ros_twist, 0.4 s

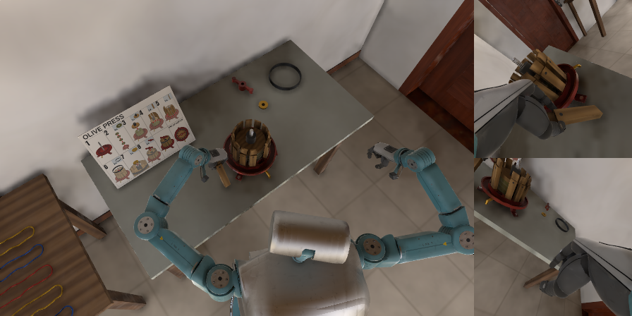R 461 -440 945, 0 1 -100, 96 27 0, 19, tips 15 23 124, 15 71 126, 6 44 74. L 599 170 870, 3 1 -100, -42 91 0, 14, tips 15 -26 124, 15 -65 125, 7 -45 63. Base. Camera 33 221 2107, 42 -10 -90, -20 -98 1

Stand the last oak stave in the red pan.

right_twist: {linear: {x: 0.000, y: 0.000, z: 0.000}, angular: {x: 0.00, y: 0.00, z: 0.00}}
right_gripper: {position: 0.020}
right_thumb: {thumb_x: 0.000, thumb_y: 0.000, thumb_z: 0.000}
right_index: {index_x: 0.000, index_y: 0.000, index_z: 0.000}
right_middle: {middle_x: 0.000, middle_y: 0.000, middle_z: 0.000}
left_twist: {linear: {x: -0.174, y: -0.078, z: 0.126}, angular: {x: 0.19, y: -0.43, z: 0.00}}
left_gripper: {position: 0.000}
left_thumb: {thumb_x: 0.000, thumb_y: 0.000, thumb_z: 0.000}
left_index: {index_x: 0.000, index_y: 0.000, index_z: 0.000}
left_middle: {middle_x: 0.000, middle_y: 0.000, middle_z: 0.000}
cmd_vel: {linear: {x: 0.000, y: 0.000}, angular: {z: 0.000}}
